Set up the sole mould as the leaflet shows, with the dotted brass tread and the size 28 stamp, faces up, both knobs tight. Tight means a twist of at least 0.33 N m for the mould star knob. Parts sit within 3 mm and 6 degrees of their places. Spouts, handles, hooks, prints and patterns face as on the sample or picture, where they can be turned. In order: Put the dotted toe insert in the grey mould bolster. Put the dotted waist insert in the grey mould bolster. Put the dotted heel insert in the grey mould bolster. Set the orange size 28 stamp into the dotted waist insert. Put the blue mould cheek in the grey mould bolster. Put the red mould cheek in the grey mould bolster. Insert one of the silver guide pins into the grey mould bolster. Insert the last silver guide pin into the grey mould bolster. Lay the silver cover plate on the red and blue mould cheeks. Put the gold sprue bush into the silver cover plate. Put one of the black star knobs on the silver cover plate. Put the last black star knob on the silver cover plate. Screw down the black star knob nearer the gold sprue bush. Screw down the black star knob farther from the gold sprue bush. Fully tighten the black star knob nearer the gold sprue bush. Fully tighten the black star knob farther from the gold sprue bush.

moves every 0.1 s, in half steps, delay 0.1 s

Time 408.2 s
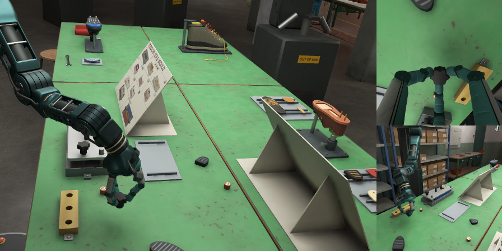C526 R469666464500600499401500489030t500477652i522512651m480512652e400610503

R480446539500478500500
R485458531500482500500
R492472521501488502500
R495484513503494501500
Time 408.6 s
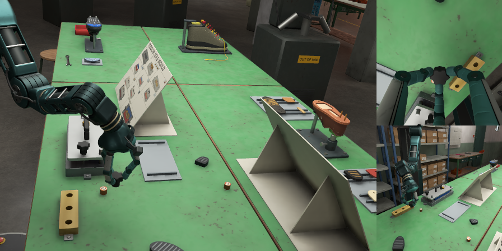C526 R464655472501600499403501475030t500477652i522512651m480512652e396614507

hold
hold
hold
hold
Re500490500
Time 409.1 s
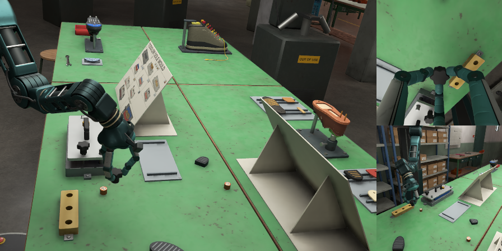C526 R464654473501600500404501473030t500477652i522512651m480512652e396614507

Re497480503
R501502502e495474504
R501502502500498500500e495474504
Re497476503
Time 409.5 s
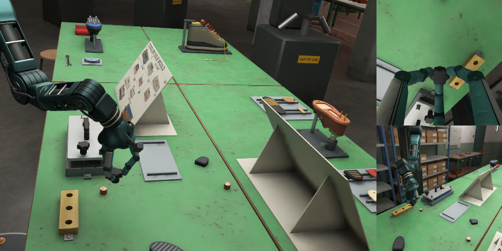C526 R464654473501600500404501473030t500477652i522512651m480512652e396611508

Re496482502
R498500501
hold
hold
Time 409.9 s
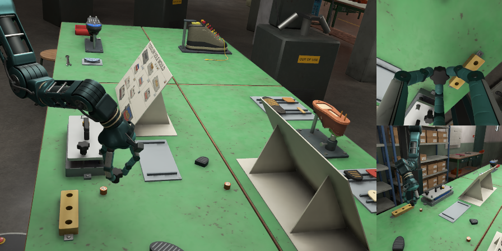C526 R464654473501600500404501473030t500477652i522512651m480512652e395607508

hold
B500500501
B500500509
B500500523
B500500539
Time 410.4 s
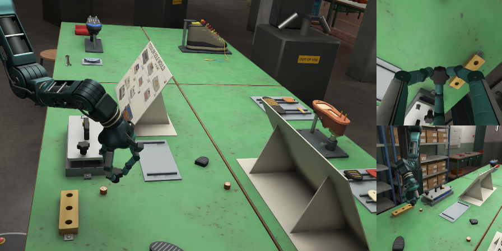C526 R464654474501600500404501472030t500477652i522512651m480512652e395607509

R502500504 B500500552
B500500562
R502500504 B500500569
B500500573
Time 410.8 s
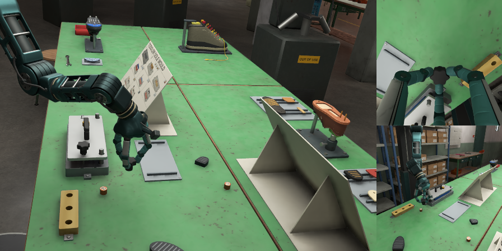C526 R474654497501600500410501456030t500477652i522512651m480512652e400607521

B500500574
B500500572
B500500567
B500500559
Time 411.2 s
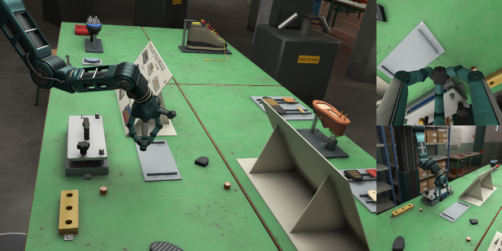C526 R480654525501600500420501440030t500477652i522512651m480512652e403607532

B500500547
B500500534
B500500520
R500498496 B499500509
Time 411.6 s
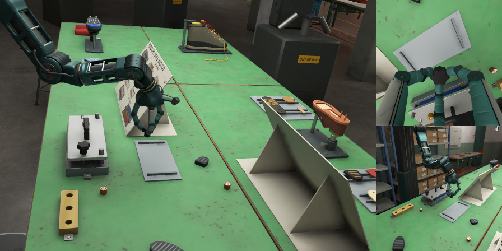C526 R480654546501600500430501429030t500477652i522512651m480512652e403607542

Rm525486486 B493500511
B484500523
R496498500 B474499539
B466498552
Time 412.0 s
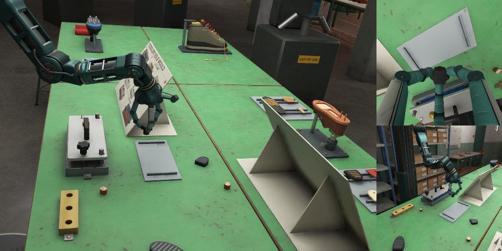C526 R478655551500600500433500426030t500477652i522512651m480512652e400607544

R492496501 B459498562
B454497568
B452497573
B451497575
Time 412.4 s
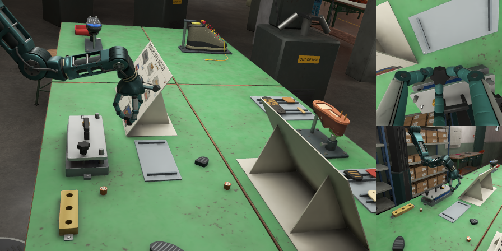C526 R459654567501600500447501415030t500477652i522512651m480512652e385607546

R502500499 B453497572
B456497567
R500500500 B461498558
B468498547
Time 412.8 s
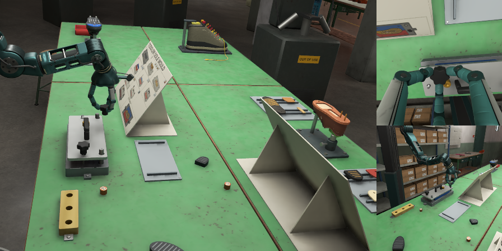C526 R434654582501600501467501406030t500477652i522512651m480512652e365607546

R504502498 B477499535
B486499521
hold
R505502502
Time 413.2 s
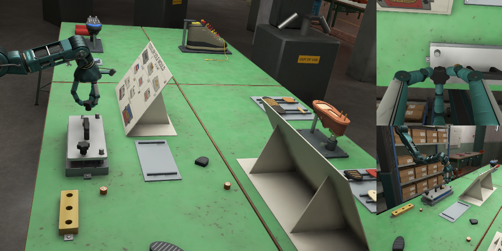C526 R419654586501600501477501403030t500477652i522512651m480512652e355607543

hold
hold
hold
hold
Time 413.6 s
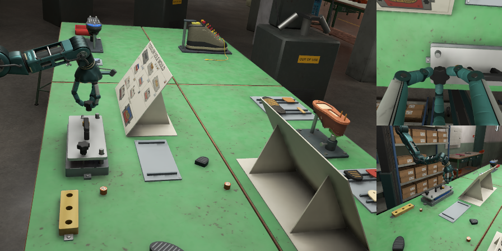C526 R420654586500600501477501403030t500477652i522512651m480512652e356607543

hold
hold
hold
R500500500500466500500
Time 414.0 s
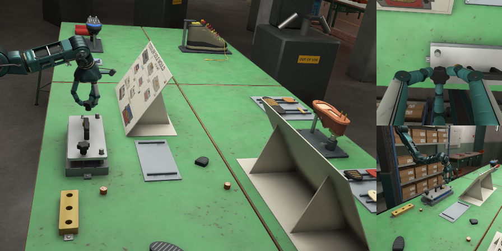C526 R420654586500600501478501403030t500477652i522512651m480512652e356607543

R500500500500432500500
R502498499500418500500
R502500499500418500500
R500500500500418500500
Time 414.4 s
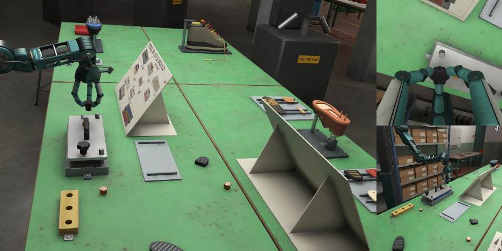C526 R420654586500600500517500401030t500477652i522512651m480512652e361602544

R498500501500424500500
R492500501500450500500
R486502502498478501500
R472508501498488501500
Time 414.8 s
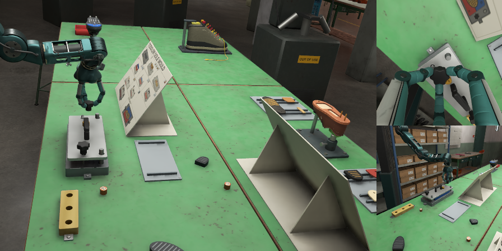C526 R419654586500600501563500422030t500477652i522512651m480512652e369594547

R468512501500488500500
R477516502500492500500
R491518500
R500512500
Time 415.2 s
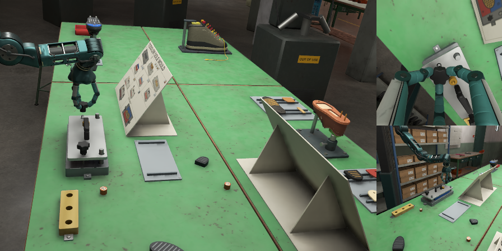C526 R414657586500600500569500428030t500477652i522512651m480512652e365597547

hold
hold
hold
hold
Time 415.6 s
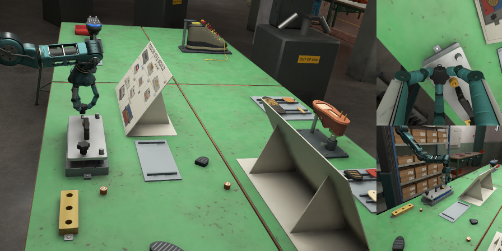C526 R414658586500600500569500428030t500477652i522512651m480512652e365597547

R500500500
R500504500
R500510500
R499514498
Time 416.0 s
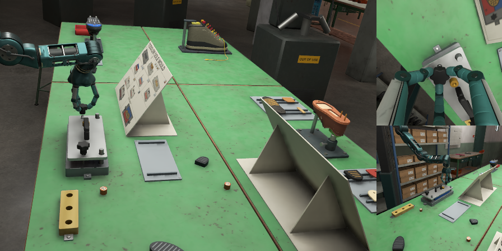C526 R414659586500600500569500428030t500477652i522512651m480512652e365597547

R499514498
R499514498
R500512500
R500508500
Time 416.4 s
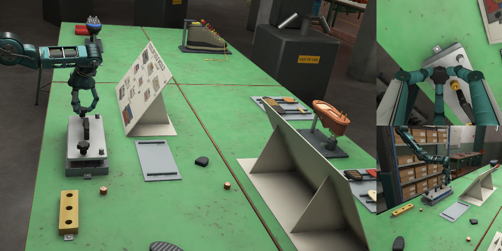C526 R414662586500600500569500428030t500477652i522512651m480512652e366597547

R500504500
hold
hold
R500504500500544500500
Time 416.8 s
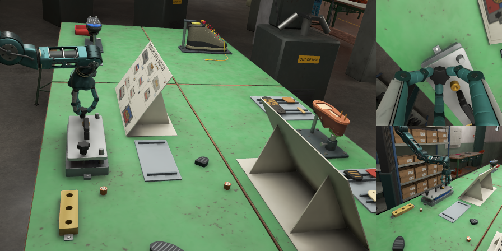C526 R414662586500600500569500428030t500477652i522512651m480512652e366597547

R500504500498590501500
R499504498500608500500
R499504498500610500500
R499504498500612500500
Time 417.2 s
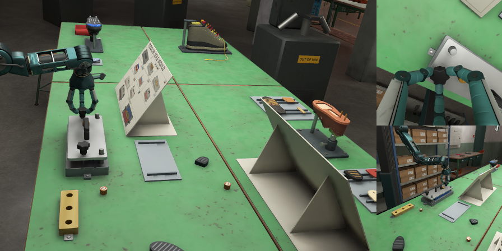C526 R414662586500600500516500401030t500477652i521512651m480512652e358605544

R499504498500612500500t500516492i481489490m519489490
R498504496500612500500t500506498i493496498m507496498
R497504499499604498500t500499500i501500500m499500500
R497504499499566498500t500499500i501501500
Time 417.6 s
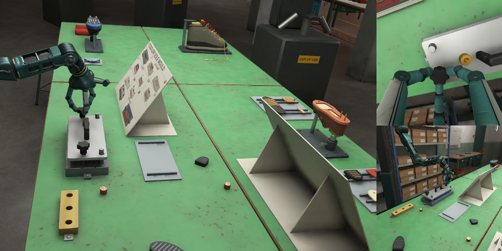C526 R414662587499600500439500421032t500476652i522513652m479512652e347613542

R499504498500526500500t500498500i501501500m499501500
Rt500498500i501501500m498501500
Rt500495500i505503500m494503500
Rt500493500i506503500m492505500
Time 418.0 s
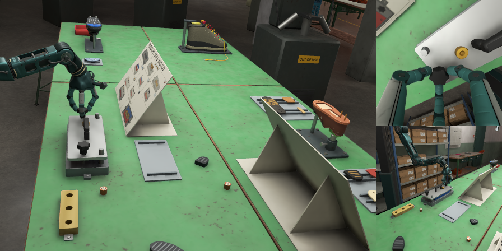C526 R414663586500600500425500434037t500473652i524514652m477513652e344614542

Ri504502500m494503500
R498500501500496500500t500497500
R498500501500462500500
R499500498500420500500
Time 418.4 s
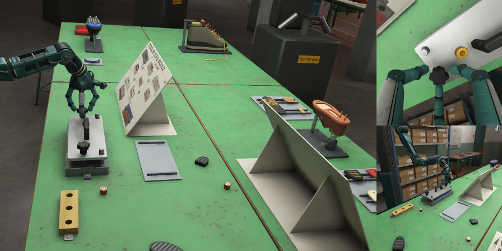C526 R413663586500600500428500431049t500467652i528516652m471517652e344614542

R502500499500396500500
R502500499500388500500
R503500501500386500500
R503500501500386500500
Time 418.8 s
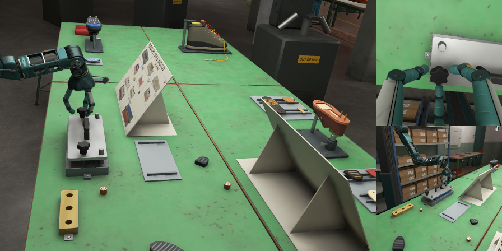C526 R413663586500600499506499400049t500467652i528516652m471517652e354608543

R503498501500388500500
R501498502501388502500t500501500m501499500
R501500502501392502500t500505500i497498500m504498500
R500500500500396500500
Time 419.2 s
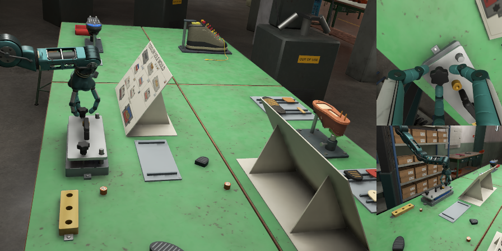C526 R414663586500600499570499429049t500467652i528516652m471516652e364599547

R500498500500424500500t500505500m504498500
R499496503501464502500t500505500i497498500m504498500
R499496503t500505500i497498500m504498500
Rt500505500m504498500
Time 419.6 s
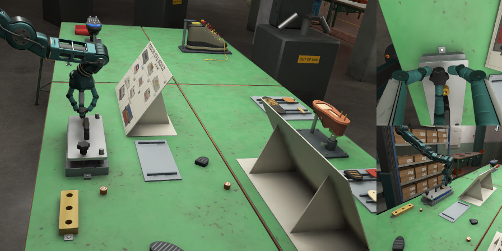C526 R414662587500600500594500466037t500475652i524514652m476514653e374585553

Rt500505500i497498501m501500500
Rt500499500i497498501
R502500499499526498500i496498500
R502500499499564498500t500507497i494497497m509495497
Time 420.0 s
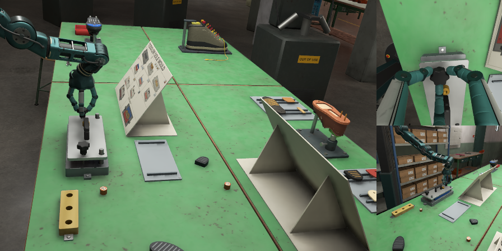C526 R414662587500600500592500460035t500474653i522512653m476514653e372587552

R499502498500592500500t500517493i486492492m519489491
R499500498500604500500t500525489i477487486m527484485
R499500498500610500500t500524488i476486485m527484483
R499500498502612499500m527484484
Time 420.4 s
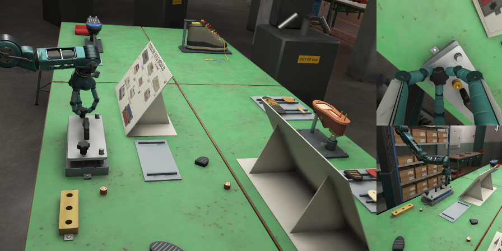C526 R414662587500600499550499414031t500476652i520512652m478513652e364599547

R497498499502614499500t500523489m526484484
R497498499500614500500i477486486m526484484
R497498499500612500500t500514494i485491493m517490492
R497498499499612498500t500502499i497498499m503498499
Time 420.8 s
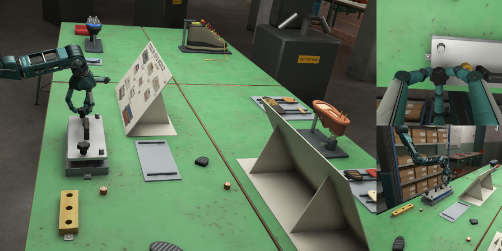C526 R414662586499600500470499405031t500477652i520512651m478512652e351610542

R498498501499596498500t500499500i501500500m499500500
R499498503499554498500t500499500i501501500m499501500
Rt500499500i501501500m499501500
Rt500498499i501501499m498501499
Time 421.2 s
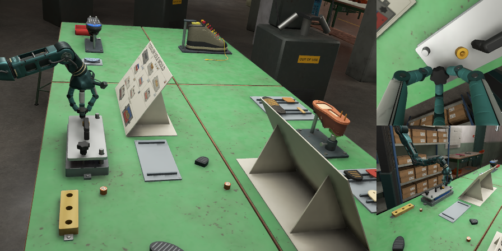C526 R414662587500600500425500434036t500474653i523513652m477513653e344614542

Rt500493500i505503500m494503500
Ri506504500
Rm496502500
R499500498500490500500t500498500i502501500
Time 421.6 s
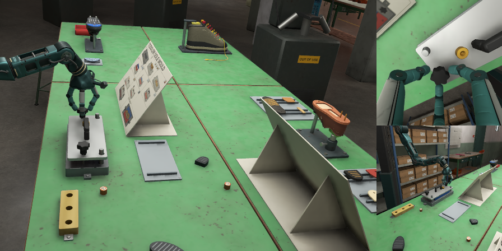C526 R414662587500600500425500434047t500468653i528516652m472516652e344614543

R499500498500450500500
R499500498500410500500
R500500500500392500500
R502500499500388500500
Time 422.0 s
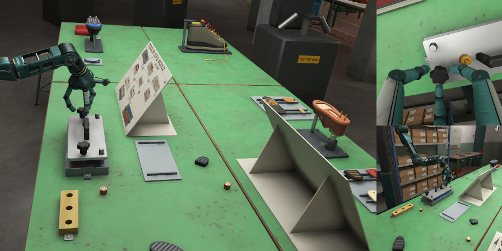C526 R414662586500600499460500408049t500467652i529517652m471516652e347613542

R503500501500388500500
R503500501501388502500
R502500499500388500500
R500498500500390500500t500503500i497499500m502499500
